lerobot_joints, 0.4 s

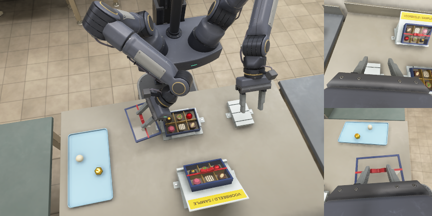R joints 14 39 41 96 102 -96 132, 495 -270 98, 10 -64 -77, -99 -15 0, 48. L joints -27 20 -11 106 125 -26 52, 560 136 147, 67 -3 -74, -4 -100 0, 60. Torso joints 478. Camera 827 -290 851, -43 12 -89, 22 97 3
{"right_j1.pos": 13.5, "right_j2.pos": 39.2, "right_j3.pos": 41.2, "right_j4.pos": 96.1, "right_j5.pos": 102.4, "right_j6.pos": -95.9, "right_j7.pos": 131.6, "right_grip.pos": 44, "left_j1.pos": -26.5, "left_j2.pos": 19.9, "left_j3.pos": -10.7, "left_j4.pos": 106.4, "left_j5.pos": 125.1, "left_j6.pos": -26.0, "left_j7.pos": 52.3, "left_grip.pos": 54, "t1.pos": 478.1}

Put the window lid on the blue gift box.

{"right_j1.pos": 12.8, "right_j2.pos": 36.8, "right_j3.pos": 44.0, "right_j4.pos": 103.3, "right_j5.pos": 98.2, "right_j6.pos": -88.9, "right_j7.pos": 123.8, "right_grip.pos": 40, "left_j1.pos": -26.5, "left_j2.pos": 20.0, "left_j3.pos": -10.8, "left_j4.pos": 106.4, "left_j5.pos": 125.0, "left_j6.pos": -26.0, "left_j7.pos": 52.3, "left_grip.pos": 54, "t1.pos": 478.2}
